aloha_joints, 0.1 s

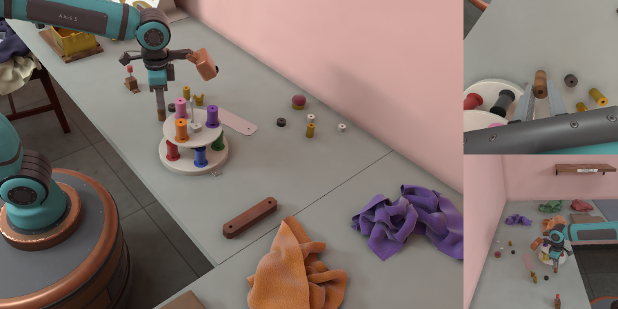R joints 24 -15 122 0 72 3, 454 -176 78, 0 0 -100, 45 89 0, 21. Base. Camera 28 -1089 817, 44 58 -69, 82 -58 3
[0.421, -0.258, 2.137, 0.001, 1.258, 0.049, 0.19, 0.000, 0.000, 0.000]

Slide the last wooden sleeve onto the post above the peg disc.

[0.459, -0.259, 2.029, 0.001, 1.368, -0.128, 0.00, 0.000, 0.000, 0.000]
